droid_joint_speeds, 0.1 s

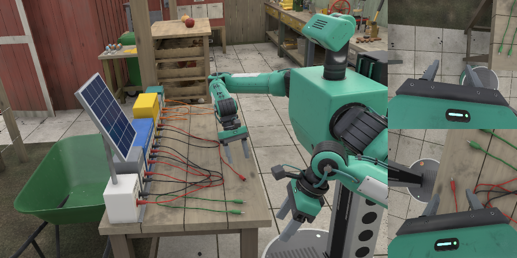R joints 81 43 -85 131 93 -70 -21, 384 -57 926, -12 40 -91, 95 30 0, 66. L joints 129 104 -107 135 90 -87 18, 397 450 1033, 41 -11 -91, -25 -97 0, 66. Torso joints 582. Base. Camera 647 1037 1610, -8 -90 -44, -99 12 -8

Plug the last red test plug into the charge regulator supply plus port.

[-0.03, -0.04, -0.04, 0.00, -0.07, 0.02, 0.04, 0.40, 0.00, 0.00, 0.00, 0.00, 0.00, 0.00, 0.00, 0.40, 0.000, 0.000, 0.000, 0.00]
